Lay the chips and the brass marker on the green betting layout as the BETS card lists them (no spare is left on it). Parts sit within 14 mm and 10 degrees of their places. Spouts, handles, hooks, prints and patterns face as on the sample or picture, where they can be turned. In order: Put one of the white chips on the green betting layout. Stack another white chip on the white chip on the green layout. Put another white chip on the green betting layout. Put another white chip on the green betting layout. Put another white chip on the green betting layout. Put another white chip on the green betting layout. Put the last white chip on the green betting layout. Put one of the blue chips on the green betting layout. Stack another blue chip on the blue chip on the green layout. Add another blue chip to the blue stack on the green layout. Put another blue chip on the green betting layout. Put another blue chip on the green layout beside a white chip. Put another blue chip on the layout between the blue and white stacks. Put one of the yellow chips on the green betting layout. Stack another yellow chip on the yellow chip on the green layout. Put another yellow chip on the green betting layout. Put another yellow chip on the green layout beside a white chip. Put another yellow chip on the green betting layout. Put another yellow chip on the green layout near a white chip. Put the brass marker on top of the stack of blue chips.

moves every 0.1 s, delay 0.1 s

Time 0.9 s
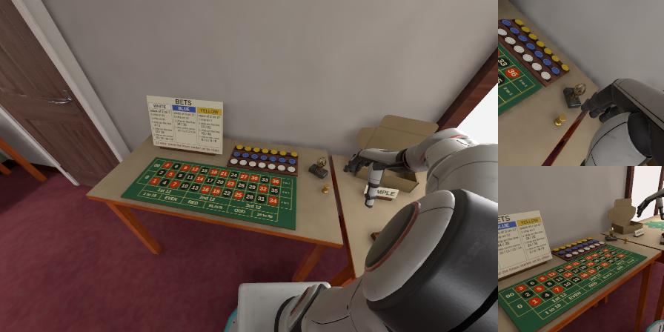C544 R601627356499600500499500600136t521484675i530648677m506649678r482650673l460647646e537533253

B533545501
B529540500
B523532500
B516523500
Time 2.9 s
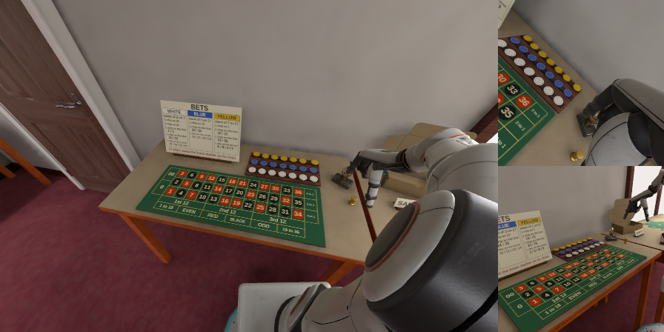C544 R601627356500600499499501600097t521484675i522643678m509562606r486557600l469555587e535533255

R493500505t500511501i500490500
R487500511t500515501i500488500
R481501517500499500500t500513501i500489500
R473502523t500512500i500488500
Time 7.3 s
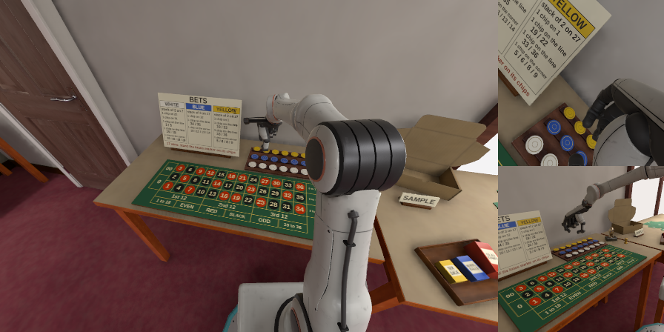C544 R518635428500600500490500599029t523532655i523602657m509562606r486557593l470556584e535541296

R501519499e500520499
R501518499e500520499
R501518499e500520499
R500519499e500520500
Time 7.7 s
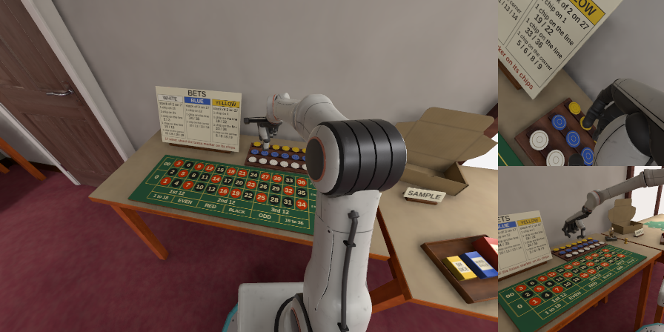C544 R518635428500600500490500599029t523532655i523602657m509562606r486557593l470556584e535541296

R500520499e500520500
R500518499e500520500
R501519499e500520500
R501518499e500520499
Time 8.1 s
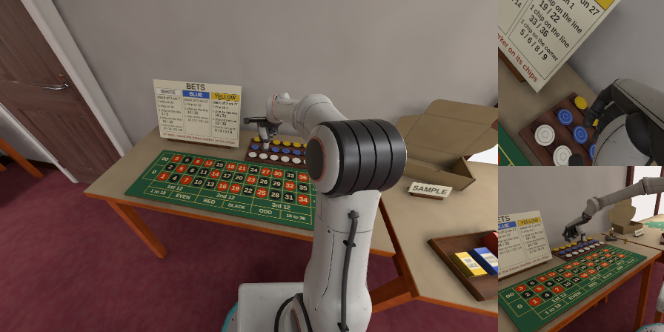C544 R518635428500600500490500599029t523532655i523602657m509562606r486557593l470556584e535541296

R501519499e500520500
R501518499e500520500
R500518499e500520500
R500515499e500520499
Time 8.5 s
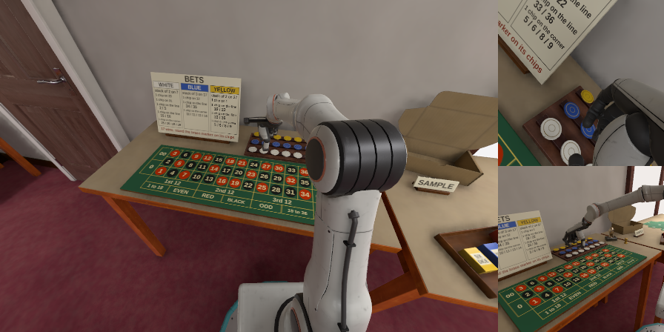C544 R518635428500600500490500599029t523532655i523602657m509562606r486557593l470556584e535541296

R500510499e500516498
R501503499e500508499
hold
hold
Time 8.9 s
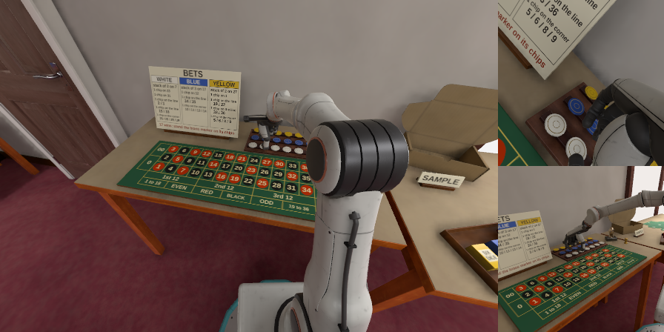C544 R518633428500600500490500599029t523532655i523602657m509562606r486557593l470556584e535541295

hold
hold
R502504497
R503508496
R503511497
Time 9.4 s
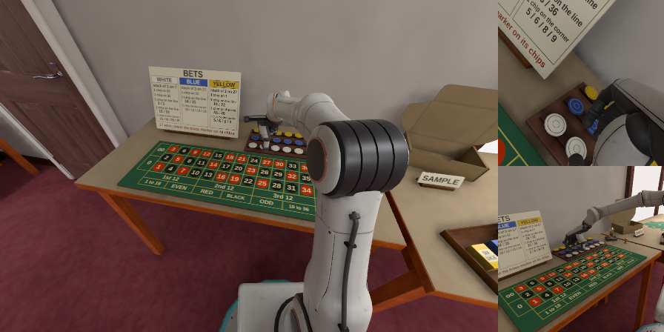C544 R519634427500600500490500599029t523532655i523602657m509562606r486557593l470556584e535541295

R502510499
R500508499
R500505499
R500503499
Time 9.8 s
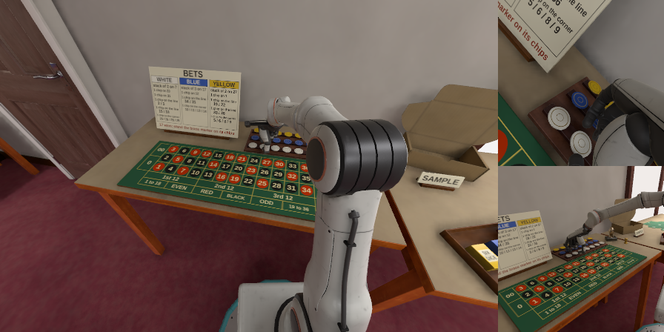C544 R519638427500600500490500599029t523532655i523602657m509562606r486557593l470556584e535542296

hold
hold
hold
Rt501504500i501494500
Rt501510500i501489500
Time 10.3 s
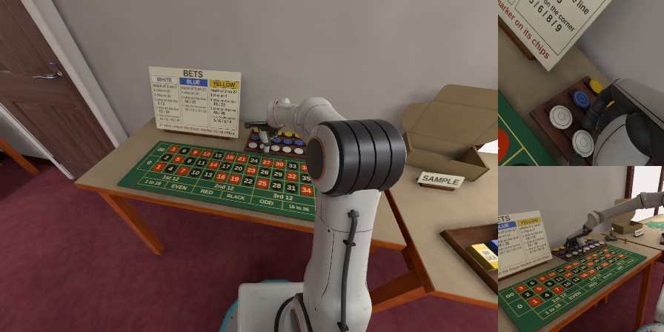C544 R519639427500600500490500599028t523532655i523602657m509562606r486557593l470556584e535542296

Rt499500501i500499499m500500499
Rt500504499i500497498m500500495r500500496l500500496
Rt500498499i500498499m500500499r499500500l501500500
Rt501502498i501494499m500500499r500500499l500500499
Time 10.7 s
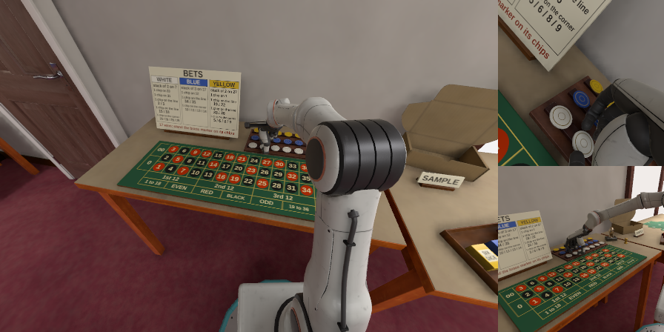C544 R519639427500600500490500599020t524537655i524596656m509562603r486557591l470556582e535542296

Rt500501499m500500496r500501497l500501497
Rt500503500i500496500r500500496l501501496
Rm500500495r500500496l501501496
Rm500500496r500501496l501501497
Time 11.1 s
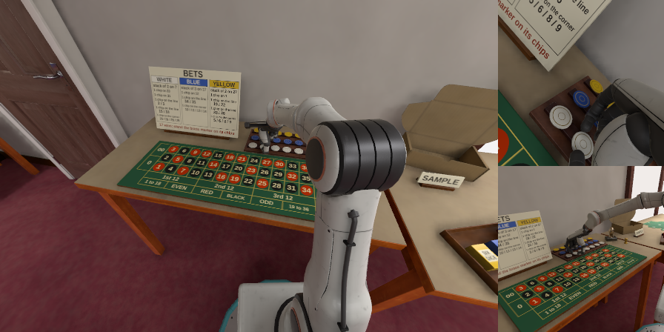C544 R519639427500600500490500599019t524537654i524592656m509562599r486557589l470557580e535542296

R501499499t500503499i501496499m500500496r500501496l500501497
Rm500501496l500501497
Rr499501497
hold
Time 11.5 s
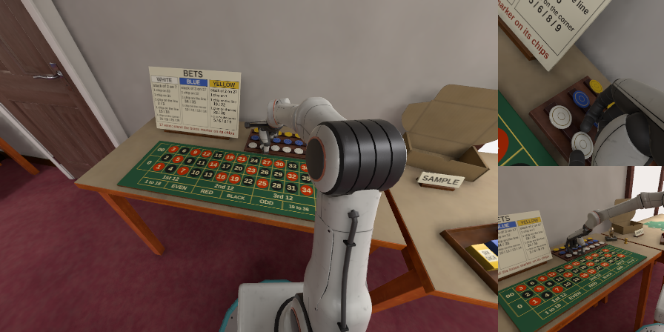C544 R519639427500600500490500599019t524537655i525592657m509563594r486558584l470558576e535542296

R500498499
R500497499
R500496499
R500494499
R499491499
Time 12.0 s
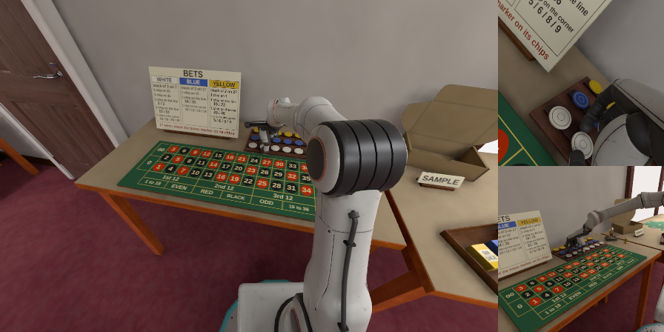C544 R519638427500600500490500599019t524537655i525592657m509563593r486559583l469558575e535542296

R493487496
R484485492
R473485487
R462488482
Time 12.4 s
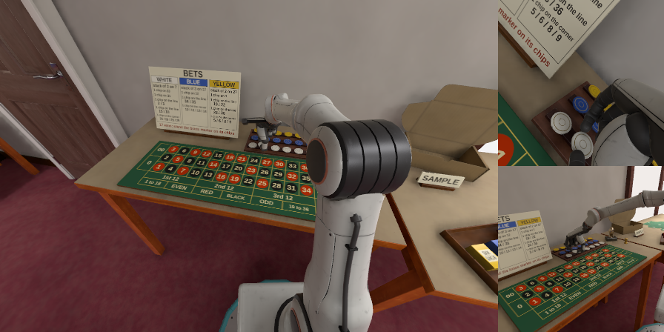C544 R516634425500600500490500599019t524537655i525592657m509563593r486559583l469558575e534541294

R454494479
R451497477
R449499476
R449498476500500501500
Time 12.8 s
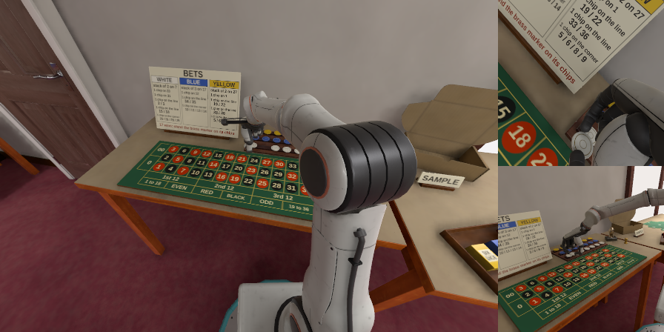C544 R497631417501600500490500599019t524537655i525592657m509563593r486559583l469558575e530539288

R449499477
R449499477
R449499476
R450499477
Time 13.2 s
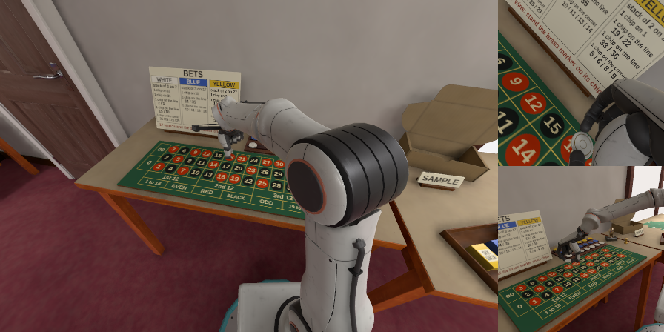C544 R474630408500600500490500600019t524537655i525592657m509563593r486559583l469558575e526538285

R450500477
R448499476
R450499477
R454502478
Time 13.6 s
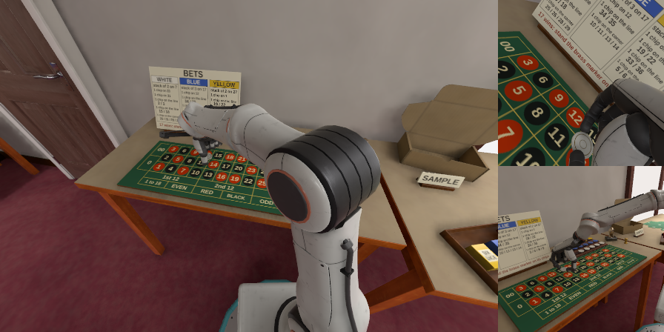C544 R452630398501600500490500600019t524537655i525592657m509563593r486559583l469558575e519539284

R459507481
R465510484
R476513488
R486515493
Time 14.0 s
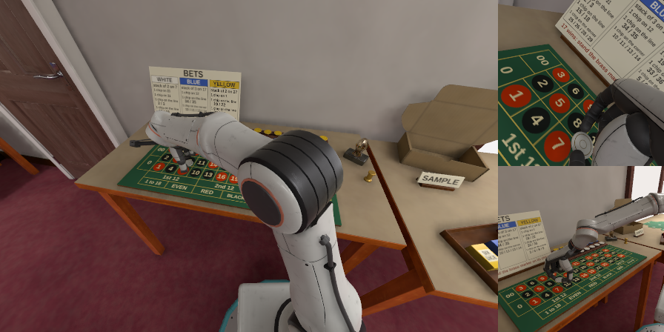C544 R433633390501600500490500600019t524537655i525592657m509563593r486559583l469558575e511542286

R494514496
R499510498
R501504499
R501501500500500501500
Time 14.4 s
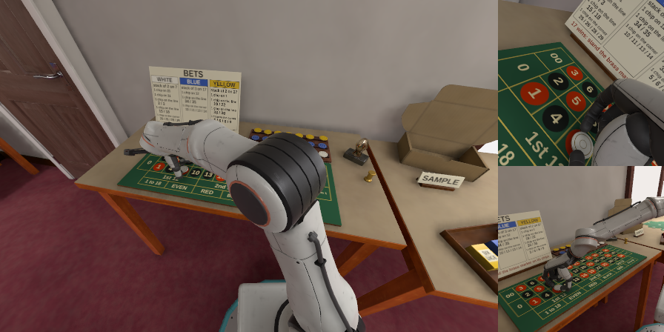C544 R429639388501600500490500599019t524537655i525592657m509563593r486559583l469558575e509543287

hold
hold
Rt500502499i500497498
R501499499t500501500i500499500
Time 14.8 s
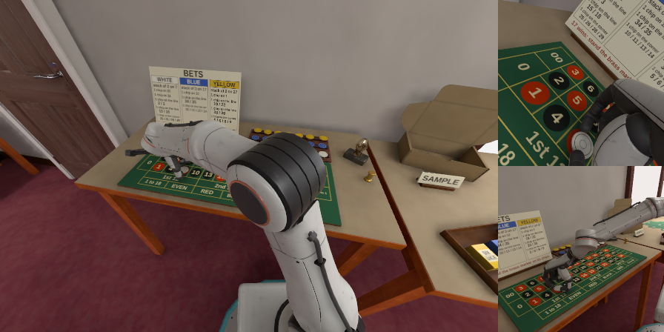C544 R429640388500600500490500600019t524537655i525592657m509563593r486559583l469558575e509543287

Rt500499500i500501500
R501497499t500499500i500502500
R501493499t500498500i500503500
R503488500t499496500i499506500m500500503r500499502l500499502
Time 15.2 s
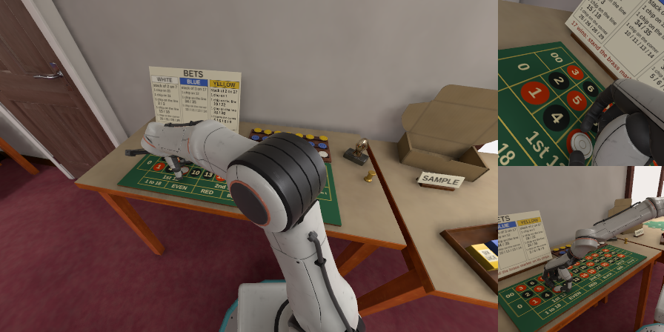C544 R429640388500600500490500600021t524536655i524593657m509563593r486559583l469558575e509543287

R509484504t499494502i499508500m500499507r500501505l501497504
R517481509t499497501m500500508r500500505l501498504
R528483514500501500500t500499500m500499507r500500505l501498504
R536487519m500500505l501499503
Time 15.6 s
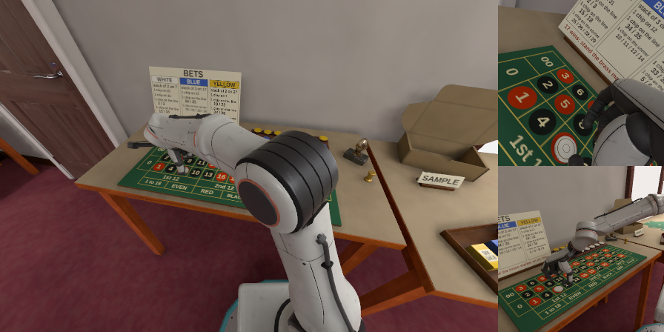C544 R434633391500600500490500600029t523531656i523601657m509562601r486558588l470556579e511542286

R542493522500501500500r500500503
R546496524m500500502r500500503l501500502
R546498524500501500500l500500502
R547499525r500499502
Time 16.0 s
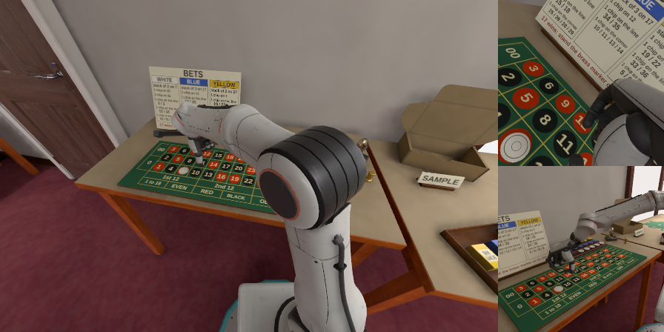C544 R452630401499600500491500600029t523531655i523602657m509562605r486558592l470555583e518540286

R547499525l500501502
R546498524501501499500
R546498524501502499500r500500501
R546499524
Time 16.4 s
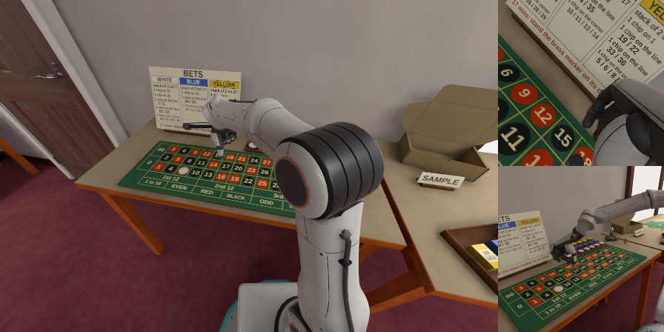C544 R472630412500600500492500600029t523531655i523602657m509562605r486557593l470556585e523540288

R546499525
R546499525501501500500
R544501523
R541502521
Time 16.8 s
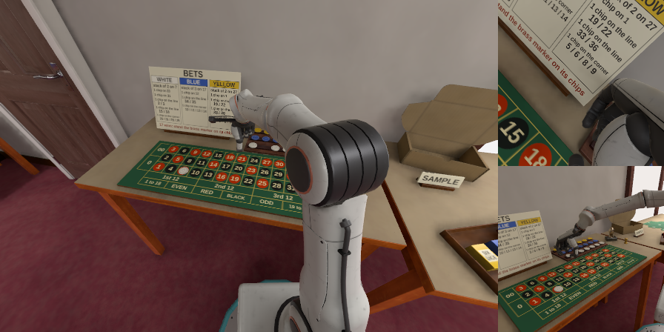C544 R491631423499600500494500600029t523531655i523602657m509562605r486557594l470556585e527541293

R535505518501501499500
R526508513500502499500
R515508507
R507509502
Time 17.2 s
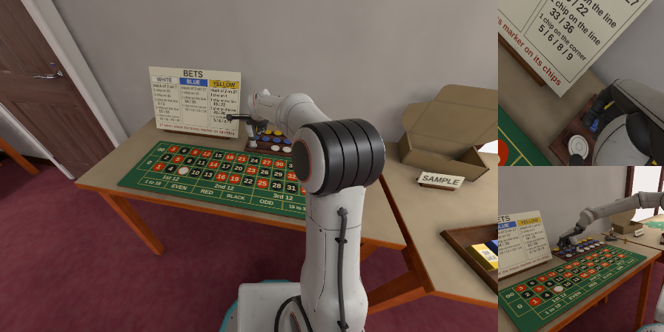C544 R505634430500600499495501600029t523531655i523602657m509562605r486557594l470556585e530543298

R501505499501500500500
R500501499
hold
hold
R500504499
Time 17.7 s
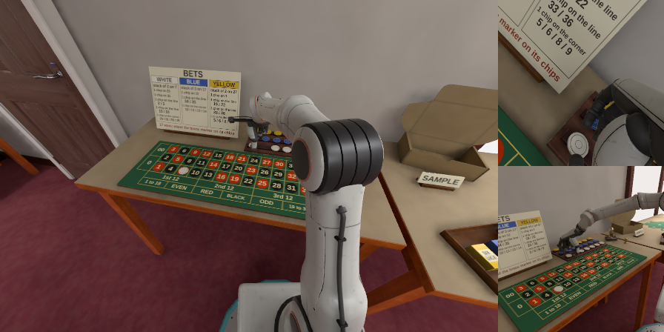C544 R506636430500600500495500600029t523531655i523602657m509562605r486557594l470556585e531543299

R500508499
R500508499
R500504499
R501502499
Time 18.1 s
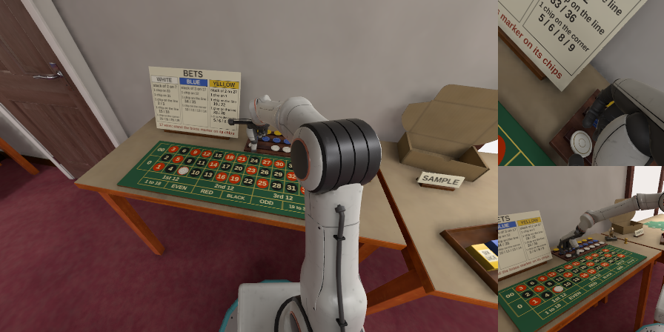C544 R506639430500600500495500600029t523531655i523602657m509562605r486557594l470556585e530544299

hold
hold
hold
Rt501505500i501494500
Rt501511500i501489500
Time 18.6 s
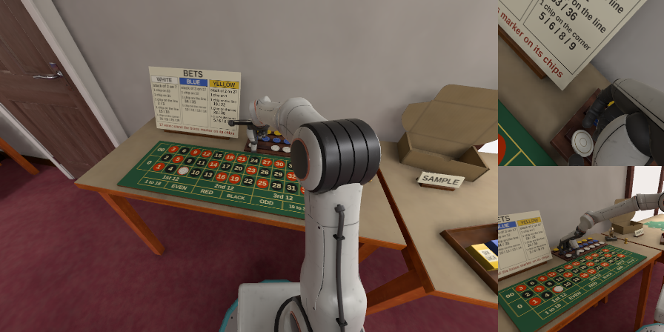C544 R506639430500600500495500600029t523532655i523602657m509562605r486557594l470556585e530544300

Rt500501500i500499499r500500499l500500499
Rt500503498i500497498m500500496r500500496l501500496
Rt500502498
Rm500500495r500500496l501501496
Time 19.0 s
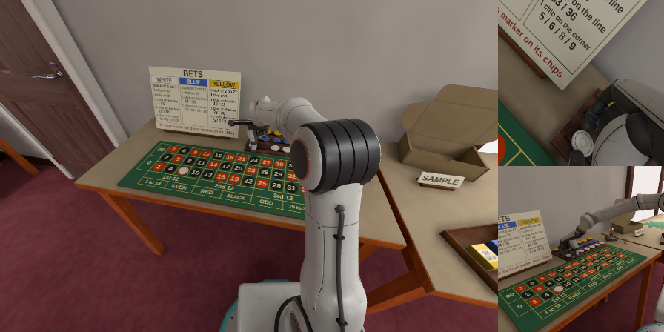C544 R506639430500600500495500600020t524538654i524595655m509562603r486557591l470556582e530544300

Rm500500495r500500496l501501496
Rt500501500i500499500r500500496
Rm500501497r500501497l500501498
Ri500498500r499502498
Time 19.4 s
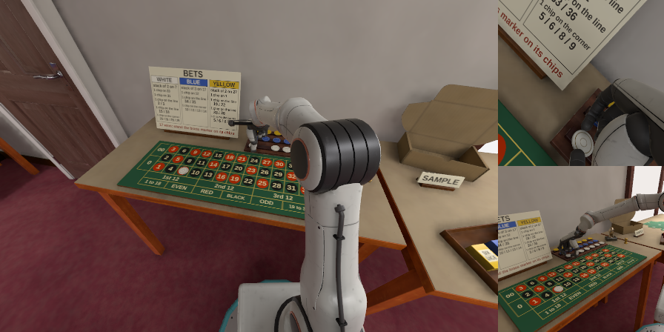C544 R506639430500600500495500600019t524538654i524595656m509562597r486557587l470557578e530544300

hold
Rt500502500r500501500
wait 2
R500498499
R500497499
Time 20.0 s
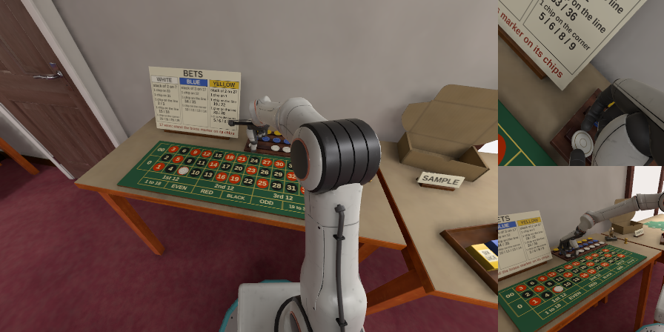C544 R506639430500600500495500600019t524539654i524594656m509563596r486559586l470558578e530544300

R501496499i500498500
R501494499
R500491499
R494487496
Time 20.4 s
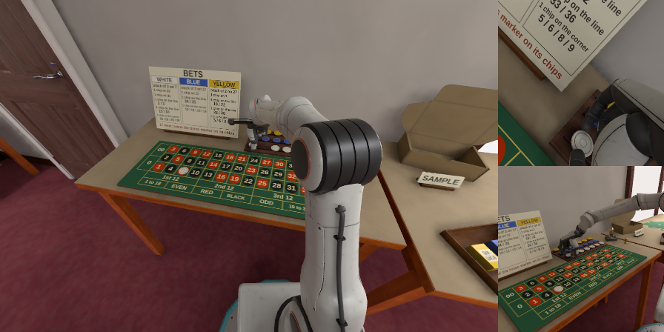C544 R506638430500600500495500600018t524539655i524594656m509563596r486559586l470558578e530544299

R487484492
R478484486
R469488481
R462492478
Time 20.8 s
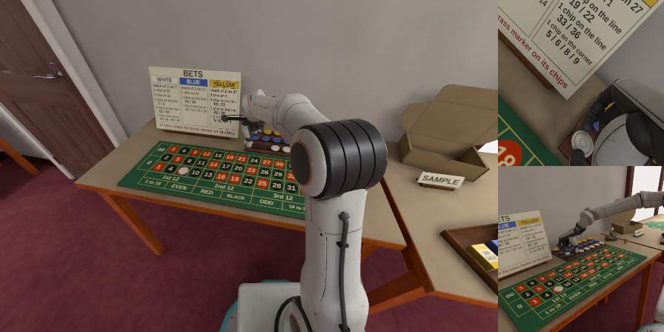C544 R498632426500600500495500600018t524539655i524594657m509563596r486559586l470558578e529542296

R458496476
R457498475t500503499i500497499
R456499474m500500499r499500499l500500499
R456499474i501496499m500500498r499501498
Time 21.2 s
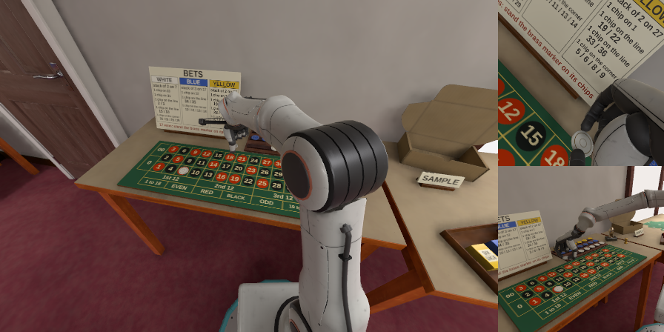C544 R480630416500600500496500600018t524539655i524594657m509563596r486559586l470558578e526540290

R457499475l500500498
R457499475m500500498r500501498
R457499475t500504499
R456499475
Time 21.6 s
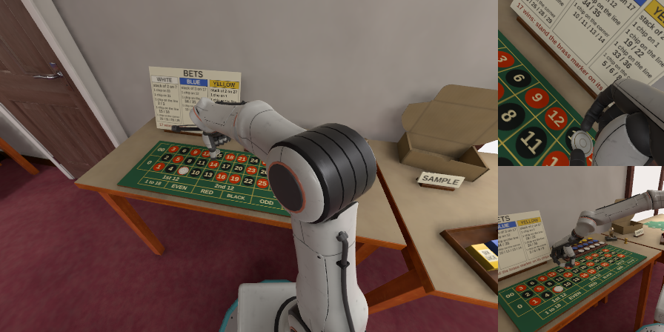C544 R460630406500600501496500600018t524539655i524594657m509563594r486559583l469558576e521540287

R457499475
R459501476
R461503477
R464505479
